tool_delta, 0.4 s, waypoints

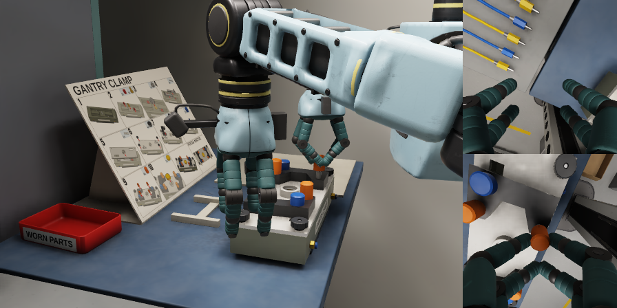R 171 249 868, 4 100 -8, 100 -4 2, 14, tips 19 -15 129, 19 16 130, -19 4 126, -19 -5 126. L 15 222 540, 0 100 0, -12 0 99, 52, tips 18 34 131, 19 -34 131, -19 -34 131, -19 34 131. Base. Camera 370, 0 26 96, 100 0 0

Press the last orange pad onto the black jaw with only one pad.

R501500511500500500486t500527486i500456467m500469475r500531476 L500500500500500500501t500500500i500500500r500501500 B500500500
